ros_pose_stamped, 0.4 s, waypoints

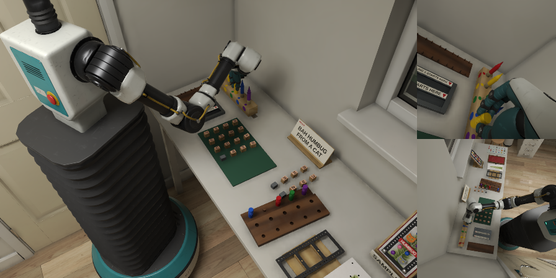R 535 -248 933, 0 1 -100, 63 78 1, 9, tips 15 34 124, 24 58 126, 6 59 125, -10 43 56, -22 41 51. Base. Camera -430 -847 1850, 53 42 -74, 57 -82 -7
pose: {position: {x: 0.5351, y: -0.2476, z: 0.9326}, orientation: {x: -0.332, y: -0.943, z: -0.003, w: 0.001}}
gripper: {position: 0.0089}
thumb: {thumb_x: 0.0150, thumb_y: 0.0343, thumb_z: 0.1242}
index: {index_x: 0.0244, index_y: 0.0577, index_z: 0.1257}
middle: {middle_x: 0.0064, middle_y: 0.0588, middle_z: 0.1248}
ring: {ring_x: -0.0101, ring_y: 0.0433, ring_z: 0.0556}
little: {little_x: -0.0220, little_y: 0.0414, little_z: 0.0507}
base: {forward: 0.0000, left: 0.0000, turn_left: 0.000}

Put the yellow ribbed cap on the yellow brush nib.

pose: {position: {x: 0.6168, y: -0.1719, z: 0.9520}, orientation: {x: -0.447, y: -0.894, z: 0.002, w: 0.000}}
gripper: {position: 0.0000}
thumb: {thumb_x: 0.0168, thumb_y: 0.0486, thumb_z: 0.1196}
index: {index_x: 0.0219, index_y: 0.0484, index_z: 0.1227}
middle: {middle_x: 0.0063, middle_y: 0.0533, middle_z: 0.1224}
ring: {ring_x: -0.0103, ring_y: 0.0435, ring_z: 0.0554}
little: {little_x: -0.0212, little_y: 0.0405, little_z: 0.0514}
base: {forward: 0.0000, left: 0.0002, turn_left: 0.000}
